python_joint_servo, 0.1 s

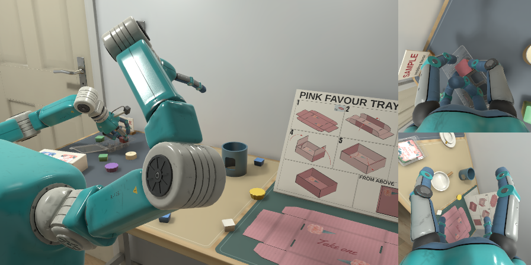R joints 41 121 36 118 -59 87 -68, 338 -305 310, 73 13 -67, 42 -86 28, 126, tips 0 -73 123, 72 0 123, 0 72 123, -72 0 123. L joints 83 45 -44 108 -126 97 -30, 584 139 36, 60 -7 -80, -12 -99 -1, 23, tips 0 18 122, 28 0 123, 0 -19 124, 17 0 79. Torso joints 201. Base. Camera -323 -848 540, 76 54 -35, 57 -82 -2
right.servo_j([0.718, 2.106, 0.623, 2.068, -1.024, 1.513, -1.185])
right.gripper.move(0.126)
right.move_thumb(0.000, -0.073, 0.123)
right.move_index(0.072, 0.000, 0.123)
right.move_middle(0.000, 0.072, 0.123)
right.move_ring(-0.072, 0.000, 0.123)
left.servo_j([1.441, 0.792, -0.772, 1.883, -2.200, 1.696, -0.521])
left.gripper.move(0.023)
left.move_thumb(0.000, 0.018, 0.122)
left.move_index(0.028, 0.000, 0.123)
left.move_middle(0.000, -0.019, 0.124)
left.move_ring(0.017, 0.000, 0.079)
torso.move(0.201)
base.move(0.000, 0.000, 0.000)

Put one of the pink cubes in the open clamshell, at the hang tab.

left.servo_j([1.438, 0.791, -0.774, 1.885, -2.202, 1.694, -0.519])
left.gripper.move(0.009)
left.move_thumb(0.000, 0.013, 0.120)
left.move_middle(0.000, -0.011, 0.120)
